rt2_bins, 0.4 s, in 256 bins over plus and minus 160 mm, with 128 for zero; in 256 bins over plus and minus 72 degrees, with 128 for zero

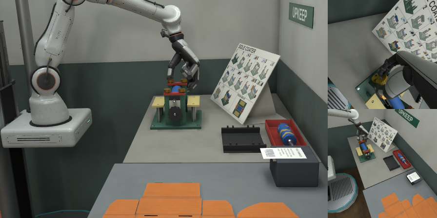R 578 169 123, -35 -32 -88, 88 22 -43, 38, tips 23 36 176, 33 88 176, 9 103 179, -14 61 79, -31 59 72. Base. Camera 669 -1569 532, -9 96 -28, 100 8 -5

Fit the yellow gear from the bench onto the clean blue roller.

0 128 128 128 128 128 128 129 126 117 128 128 139 129 128 131 128 129 126 135 128 125 135 128 128 128
